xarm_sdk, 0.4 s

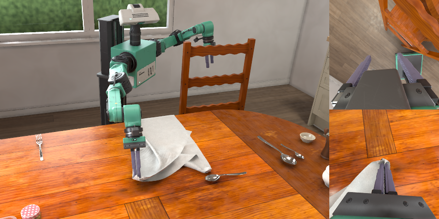R 475 -738 809, 36 -48 -80, -86 -51 -8, 2. L 404 329 917, 17 5 -99, 0 -100 -5, 80. Camera 937 -1568 1552, -36 82 -45, 91 42 4
right.set_servo_cartesian([475.1, -738.0, 808.8, -174.5, -36.2, -62.5])
right.set_gripper_position(19)
left.set_servo_cartesian([403.9, 329.1, 916.5, -177.3, -9.6, -0.2])
left.set_gripper_position(850)

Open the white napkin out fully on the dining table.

right.set_servo_cartesian([405.9, -805.9, 797.8, -175.5, -42.7, -67.7])
right.set_gripper_position(1)
left.set_servo_cartesian([403.7, 329.0, 916.6, -177.3, -9.6, -0.2])
